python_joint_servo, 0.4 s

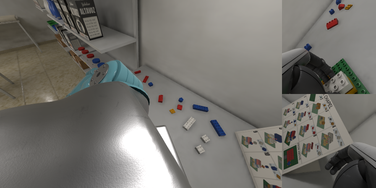R joints 90 77 -80 125 -111 61 -145, 469 -300 238, 0 0 -100, 96 29 0, 51, tips 15 14 124, 21 80 125, 4 79 125. L joints -47 7 78 103 88 -74 -63, 22 564 51, 0 -3 -100, -99 -14 0, 26, tips 15 -26 124, 24 -66 126, 7 -67 125. Torso joints 291. Base. Head 78 49. Camera 91 76 584, 14 65 -75, 98 -21 0
right.servo_j([1.565, 1.351, -1.399, 2.174, -1.934, 1.063, -2.529])
right.gripper.move(0.051)
right.move_thumb(0.015, 0.014, 0.124)
right.move_index(0.021, 0.080, 0.125)
right.move_middle(0.004, 0.079, 0.125)
left.servo_j([-0.825, 0.118, 1.361, 1.790, 1.539, -1.296, -1.102])
left.gripper.move(0.026)
left.move_thumb(0.015, -0.026, 0.124)
left.move_index(0.024, -0.066, 0.126)
left.move_middle(0.007, -0.067, 0.125)
torso.move(0.291)
base.move(0.000, 0.000, 0.000)
head.move(1.360, 0.849)

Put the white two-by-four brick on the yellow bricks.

right.servo_j([1.565, 1.351, -1.399, 2.175, -1.935, 1.064, -2.528])
right.move_thumb(0.015, 0.013, 0.124)
left.servo_j([-0.822, 0.125, 1.360, 1.778, 1.539, -1.295, -1.107])
left.gripper.move(0.011)
left.move_thumb(0.018, -0.052, 0.115)
left.move_index(0.022, -0.051, 0.121)
left.move_middle(0.006, -0.056, 0.121)
